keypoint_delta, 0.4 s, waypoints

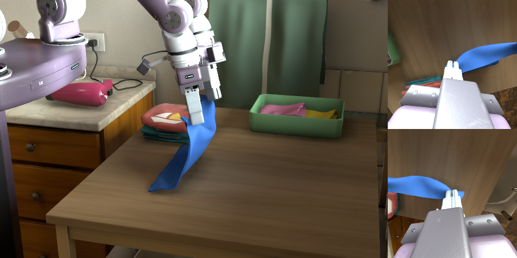R 2 402 1171, 18 98 2, 13 0 -99, 4. L 45 401 1342, 23 95 -21, -67 0 -74, 2. Base. Camera 1383, 0 34 94, 100 1 0

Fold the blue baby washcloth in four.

R528516491504499496503500505 L529518492506498502500498495 B500500500
